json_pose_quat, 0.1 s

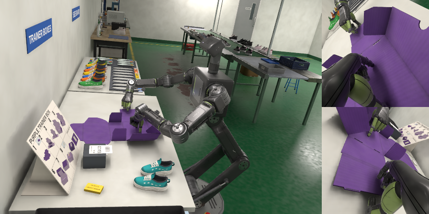R 498 -301 5, 4 21 -98, 21 95 21, 28, tips 16 17 106, 16 77 107, 6 43 74, -10 40 66, -21 39 60. L 451 6 13, 1 -2 -100, -12 99 -2, 70, tips 15 13 122, 15 -101 125, 6 -43 74, -10 -41 66, -21 -39 60. Base. Camera 638 1528 839, -19 -90 -39, -98 15 12
{"right": {"position": [0.498, -0.301, 0.005], "rotation": [0.008, 0.108, 0.989, 0.105], "gripper": 0.028, "thumb": [0.016, 0.017, 0.106], "index": [0.016, 0.077, 0.107], "middle": [0.006, 0.043, 0.074], "ring": [-0.010, 0.040, 0.066], "little": [-0.021, 0.039, 0.060]}, "left": {"position": [0.451, 0.006, 0.013], "rotation": [0.002, -0.059, 0.998, -0.009], "gripper": 0.070, "thumb": [0.015, 0.013, 0.122], "index": [0.015, -0.101, 0.125], "middle": [0.006, -0.043, 0.074], "ring": [-0.010, -0.041, 0.066], "little": [-0.021, -0.039, 0.060]}, "base": [0.000, 0.000, 0.000]}

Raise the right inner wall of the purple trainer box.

{"right": {"position": [0.498, -0.288, 0.008], "rotation": [0.010, 0.108, 0.989, 0.103], "gripper": 0.027, "thumb": [0.017, 0.017, 0.106], "little": [-0.021, 0.039, 0.059]}, "left": {"position": [0.446, 0.009, -0.006], "rotation": [-0.006, -0.059, 0.998, -0.009], "gripper": 0.056, "thumb": [0.019, 0.008, 0.123], "index": [0.017, -0.092, 0.127], "middle": [0.006, -0.043, 0.075], "little": [-0.021, -0.040, 0.059]}}
